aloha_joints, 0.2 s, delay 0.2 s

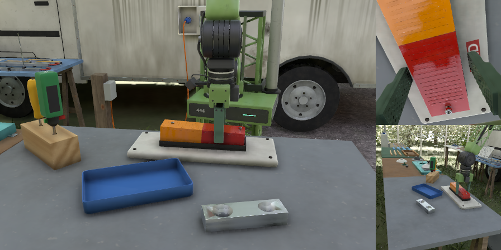R joints -12 28 124 1 28 91, 666 135 54, 0 1 -100, -98 -17 0, 75. Torso joints 571. Base. Camera 1455 322 383, -88 -31 -35, -33 94 -1
[-0.215, 0.487, 2.164, 0.018, 0.492, 1.595, 0.72, 0.571, 0.000, 0.000, 0.000]

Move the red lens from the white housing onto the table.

[-0.295, 0.491, 2.161, -0.091, 0.494, 1.771, 0.72, 0.571, 0.000, 0.000, 0.000]
